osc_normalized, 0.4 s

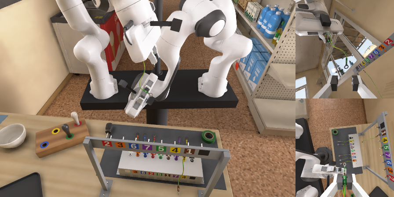R 495 -44 430, 15 39 -91, 97 -26 5, 7. L 451 -78 253, 66 19 73, 70 -51 -50, 26. Camera 977 -63 696, -75 -1 -67, 1 100 -2

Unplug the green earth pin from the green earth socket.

[-0.008, 0.007, -0.003, -0.002, 0.002, -0.014, 1.00, 0.023, -0.003, 0.035, 0.013, -0.012, -0.008, 0.36]
